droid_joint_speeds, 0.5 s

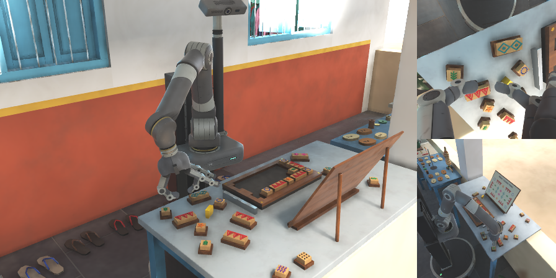R joints 30 18 -20 106 -2 78 -154, 425 -301 959, 6 23 -97, 27 93 24, 32, tips 0 -29 158, 30 125 157, 0 26 161, -30 123 159. Torso joints 668. Base. Camera 1534 -842 1652, -80 47 -36, 51 86 -2

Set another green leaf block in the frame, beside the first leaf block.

[0.16, 0.21, -0.11, -0.16, 0.11, 0.01, -0.13, 0.79, 0.000, 0.000, 0.000, 0.000, 0.000, 0.000, 0.000, 0.000, 0.000, 0.000, 0.000, 0.000, 0.001, 0.000, 0.000, 0.000]
